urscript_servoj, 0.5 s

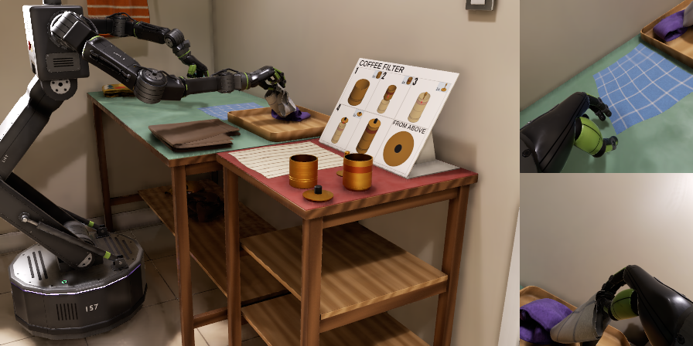R joints 46 41 -48 70 -38 -20 96, 734 -342 920, 80 -3 -60, 60 -4 80, 0, tips 15 43 122, 23 57 125, 6 56 124, -10 44 56, -22 42 51. L joints 87 29 -97 88 63 -62 71, 573 78 871, -13 -14 -98, -99 -1 13, 38, tips 15 -20 124, 24 -73 125, 6 -73 125, -10 -40 66, -21 -39 59. Torso joints 380. Base. Camera -227 -2069 1243, 43 85 -31, 89 -45 -1
servoj([0.8102, 0.7212, -0.8318, 1.2232, -0.6645, -0.3498, 1.6834]) # right
rq_move(255) # right
set_thumb([0.015, 0.043, 0.122]) # right
set_index([0.023, 0.057, 0.125]) # right
set_middle([0.006, 0.056, 0.124]) # right
set_ring([-0.010, 0.044, 0.056]) # right
set_little([-0.022, 0.042, 0.051]) # right
servoj([1.5183, 0.5124, -1.6950, 1.5400, 1.0926, -1.0834, 1.2390]) # left
rq_move(154) # left
set_thumb([0.015, -0.020, 0.124]) # left
set_index([0.024, -0.073, 0.125]) # left
set_middle([0.006, -0.073, 0.125]) # left
set_ring([-0.010, -0.040, 0.066]) # left
set_little([-0.021, -0.039, 0.059]) # left
set_torso([0.380])
set_base([0.000, 0.000, 0.0000])

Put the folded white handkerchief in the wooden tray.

servoj([0.8859, 0.8762, -1.0930, 1.4140, -0.2925, -0.5056, 1.5505]) # right
set_thumb([0.018, 0.061, 0.114]) # right
set_index([0.021, 0.045, 0.121]) # right
set_middle([0.005, 0.047, 0.119]) # right
set_ring([-0.010, 0.044, 0.055]) # right
set_little([-0.021, 0.041, 0.051]) # right
servoj([1.5169, 0.5122, -1.6958, 1.5395, 1.0912, -1.0820, 1.2395]) # left
rq_move(153) # left
set_thumb([0.015, -0.021, 0.124]) # left
set_torso([0.381])
